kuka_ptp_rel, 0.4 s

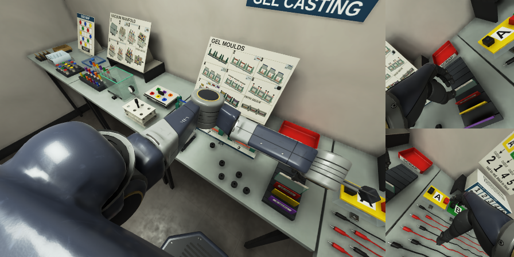R joints 80 66 -63 111 62 -87 17, 452 -361 203, 0 0 -100, 100 0 0, 96, tips 15 -12 123, 21 106 124, 4 106 125, -13 107 122, -28 104 102. L joints -3 80 -91 83 43 -86 88, 494 -100 113, 0 1 -100, -100 1 0, 14, tips 15 -32 124, 24 -61 125, 6 -61 125, -10 -40 66, -21 -39 59. Torso joints 559. Base. Head 37 49. Camera 96 44 618, 52 40 -75, 60 -80 0

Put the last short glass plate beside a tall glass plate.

R: PTP_REL {A1 0.04, A2 -0.04, A3 -0.03, A4 -0.04, A5 -0.01, A6 0.04, A7 -0.07}
L: PTP_REL {A1 -1.62, A2 -0.11, A3 0.28, A4 -1.33, A5 -0.09, A6 -0.21, A7 0.17}
L: GRIP(13.9)
